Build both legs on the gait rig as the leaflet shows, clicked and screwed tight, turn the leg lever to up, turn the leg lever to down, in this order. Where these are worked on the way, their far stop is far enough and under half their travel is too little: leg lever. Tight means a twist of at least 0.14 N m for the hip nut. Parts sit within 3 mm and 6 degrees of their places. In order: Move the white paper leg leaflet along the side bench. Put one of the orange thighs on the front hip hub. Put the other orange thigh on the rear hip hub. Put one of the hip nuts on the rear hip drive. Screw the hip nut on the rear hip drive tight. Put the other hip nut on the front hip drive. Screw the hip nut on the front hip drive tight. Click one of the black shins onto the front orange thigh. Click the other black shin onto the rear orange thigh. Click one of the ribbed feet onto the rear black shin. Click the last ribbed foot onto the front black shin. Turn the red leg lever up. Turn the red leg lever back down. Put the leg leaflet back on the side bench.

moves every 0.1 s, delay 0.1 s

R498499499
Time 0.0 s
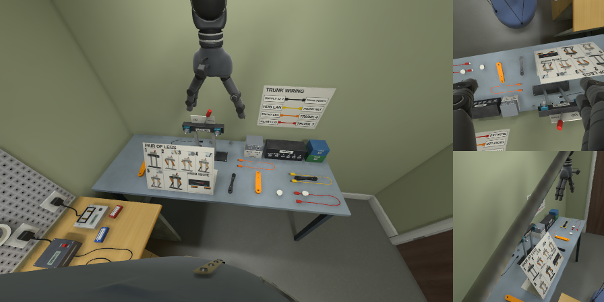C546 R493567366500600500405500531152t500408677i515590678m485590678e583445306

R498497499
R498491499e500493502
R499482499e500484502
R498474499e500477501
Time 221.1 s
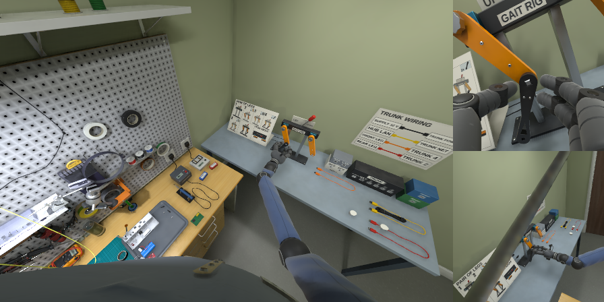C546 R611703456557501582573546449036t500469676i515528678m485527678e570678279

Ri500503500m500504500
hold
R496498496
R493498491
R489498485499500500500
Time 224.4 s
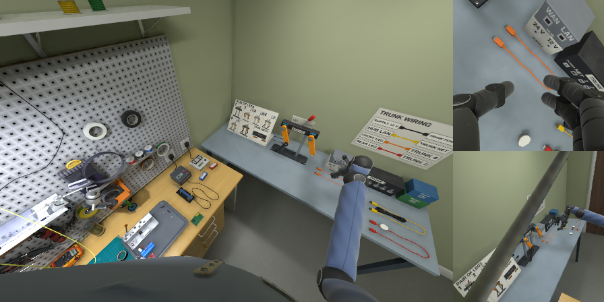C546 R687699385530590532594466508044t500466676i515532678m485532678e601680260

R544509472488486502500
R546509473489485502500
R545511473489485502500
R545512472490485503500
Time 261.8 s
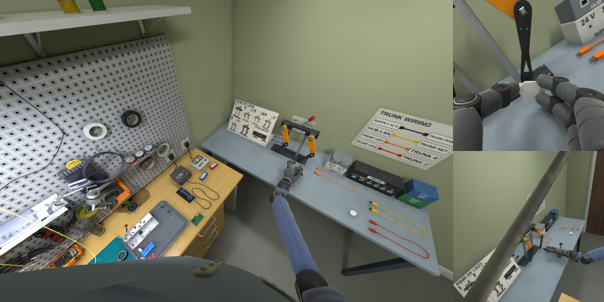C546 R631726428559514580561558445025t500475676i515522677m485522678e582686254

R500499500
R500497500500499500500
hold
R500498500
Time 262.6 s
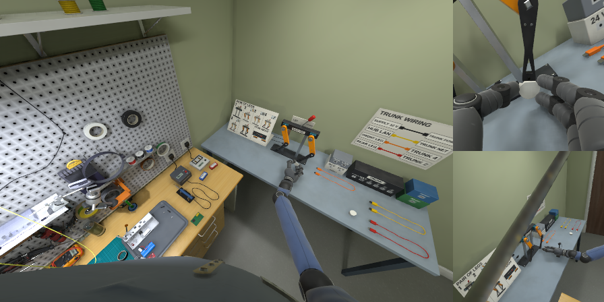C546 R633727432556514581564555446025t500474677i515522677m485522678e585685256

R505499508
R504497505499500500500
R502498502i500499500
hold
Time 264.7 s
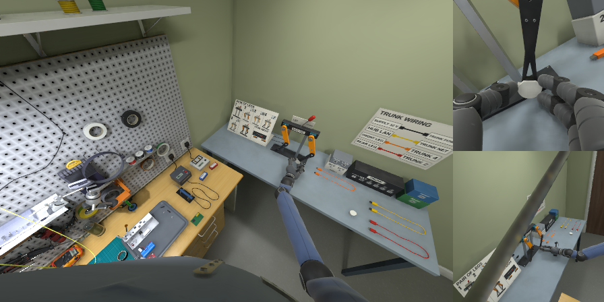C546 R636727437556516581564554445029t500472677i515524678m485524678e587683261

hold
hold
hold
R499498500499500498500t500511496i500494498m500490497
R500498501497500496500t500522492i500486495m500482494
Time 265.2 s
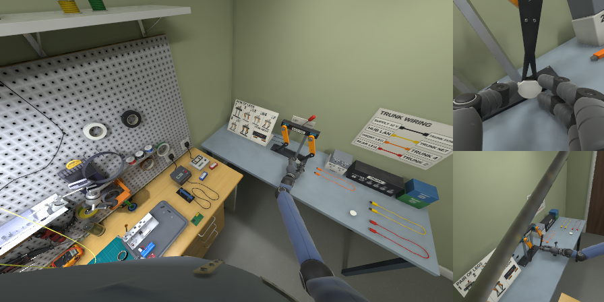C546 R637727437556516581564554445029t500472677i515524678m485524678e587683262

R500498501498500496500t500532486i500477491m500473490
Rt500531486i500477491m500472489
Rt500531486
hold
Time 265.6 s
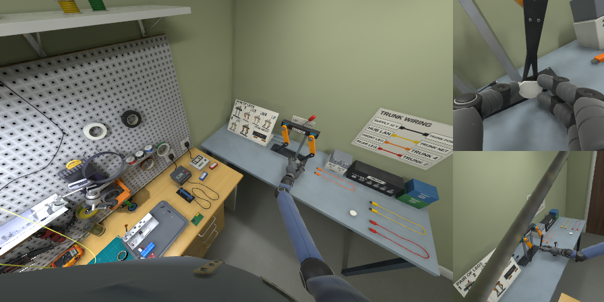C546 R637727437557515581566550444026t500475676i515522678m485524678e587682263

R500498500
hold
R500498501
R500498501
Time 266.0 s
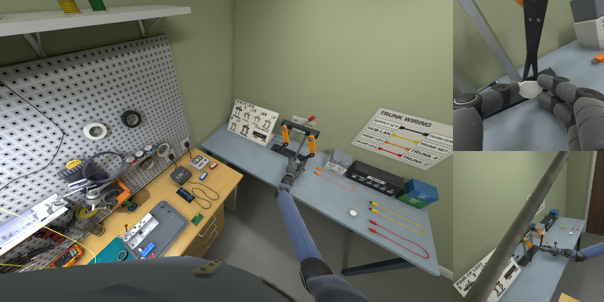C546 R637727438557515581566550444026t500475676i515522678m485524678e587682263

R502498503
R505498506
R507498509
R508498511
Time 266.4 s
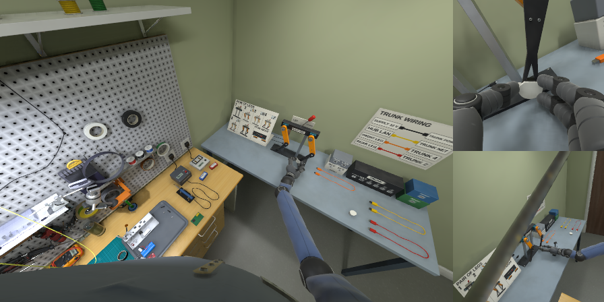C546 R638727439557515581566550444026t500475676i515522677m485524678e587682265

R508498511
hold
hold
R509497511
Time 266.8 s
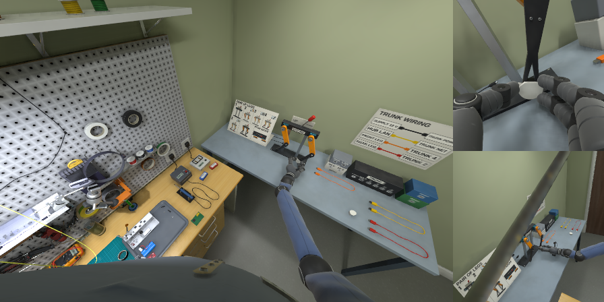C546 R639727440557515581566550444026t500475676i515523677m485524678e588682267

R510497512
hold
R507497508
hold
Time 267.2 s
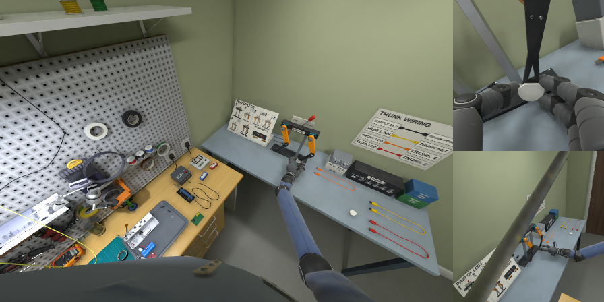C546 R639728441557515581566550444025t500476675i515523676m485524678e588681267

hold
R505497505t500525490i500481494m500478492
R503497502t500519493i500485496m500482494e506498503
R502497501t500516494i500488497m500485495
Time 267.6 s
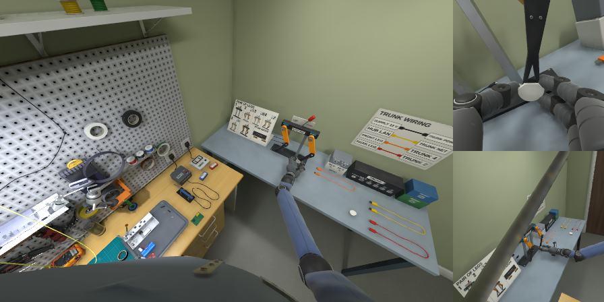C546 R639728441557515581566550444025t500476676i515523677m485524678e587681267

R501497501t500513496i500490498m500487496
R500497500t500512497i500492499m500489497
R500497499t500511497
R499497498t500510497i500493498m500490497
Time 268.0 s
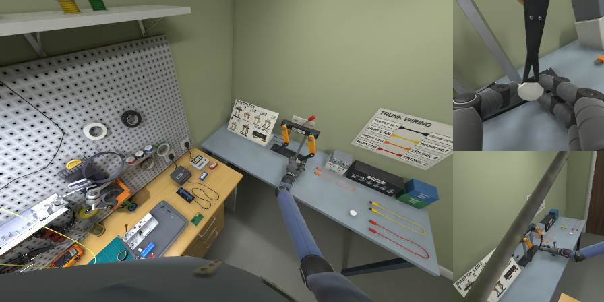C546 R639727439557515581566550444027t500474676i515523678m485524678e588681265

R498497497i500494498m500491497
Rt500510497
Rt500509497
Rm500491498
hold
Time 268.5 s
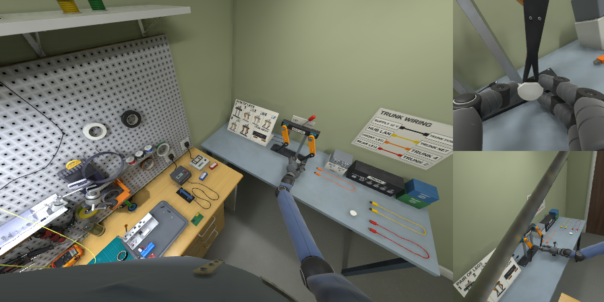C547 R638727439557515581566550444028t500474676i515523678m485525679e588682264

Rt500507498i500496498m500494498
R499497499t500502499i500499499m500498499
R499497500t500499500i500501500m500501500
Rt500498500i500502500m500502500
R499496499t500497500i500503500m500503500
R497496497t500497500i500503500
R495496493m500502499
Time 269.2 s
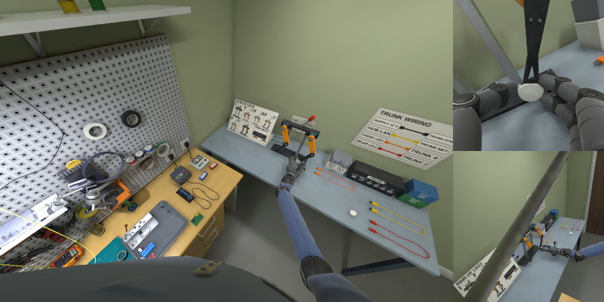C546 R638727439557515581566550444034t500471676i515526678m485529679e588682264

R491496488t500499500
R488495484
R491496488i500502500
R496497496500500500500
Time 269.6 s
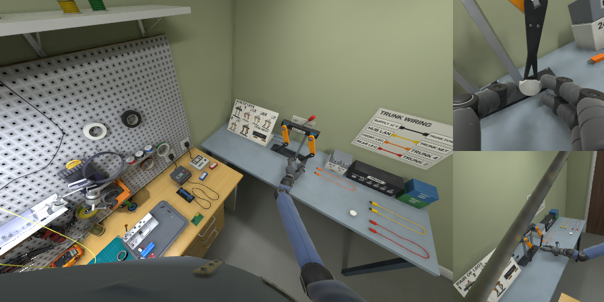C546 R635725434557516581566550444037t500470676i515528678m485530678e587684258

hold
hold
hold
hold
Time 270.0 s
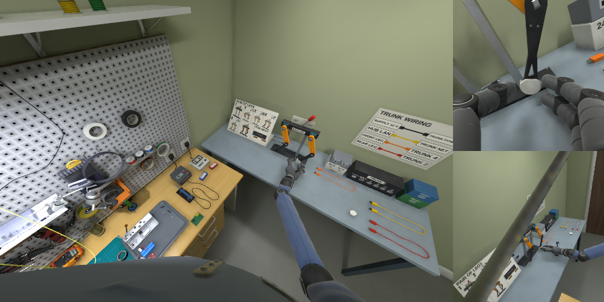C546 R635725434557516581566550444037t500470676i515529678m485530678e587684258

R495498494t500495500i500505500m500504500e502500498
R493498491499501501500e499502495
R493497490497504503500m500504500e493502498
R496494492495507506500
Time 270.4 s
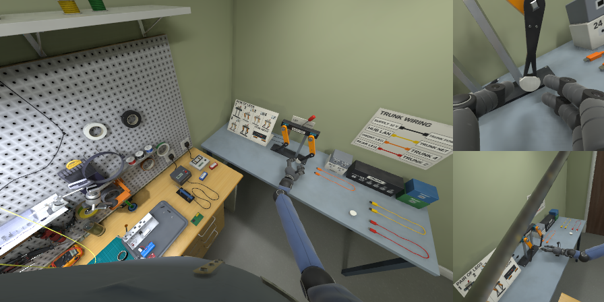C546 R633725431557517580565550443045t500466676i515533678m485533678e587684256

R500489492493510509500
R504485489492511511500
R509479486492511513500
R514476483492510515500
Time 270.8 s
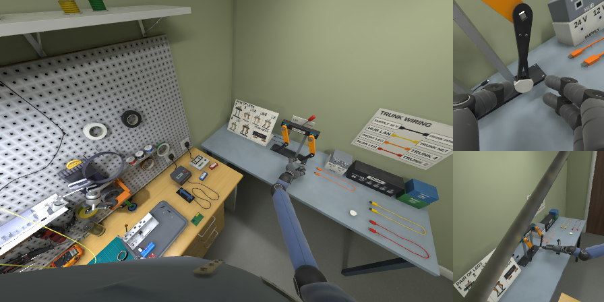C546 R635720426564536568547552428047t500465676i515534678m485534678e579685258

R520475481493508516500e500499505
R524475478494507517500e505499502
R528476475496506517500e506499500
R530477474497505518500e504500499
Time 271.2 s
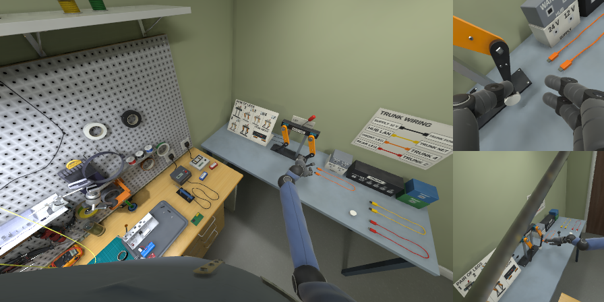C546 R643712419561554559529554421047t500465676i515534678m485534678e580685258

R532481473498504519500e501500499
R532484472499504519500e496501501
R532488470500505518500e488500504
R532490468501505518500e480499511
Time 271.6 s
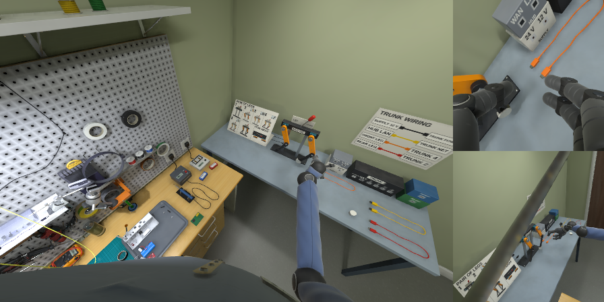C546 R656706408547570554509557418047t500465676i515534678m485534678e579686257

R532493466501505518500
R531497465501506517500
R530500465501507517500
R529502465501508517500
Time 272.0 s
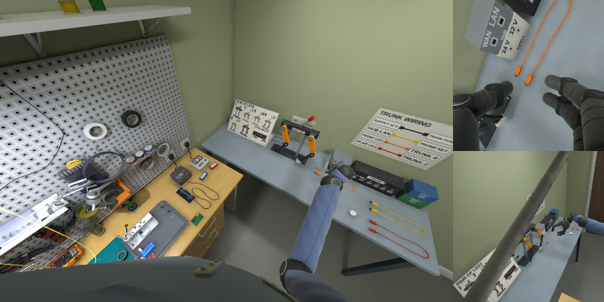C546 R670705394532579552488558419047t500465676i515534678m485534678e568685263

R527504465500509516500
R527505464499510516500
R525506464499511516500
R524506465499512515500
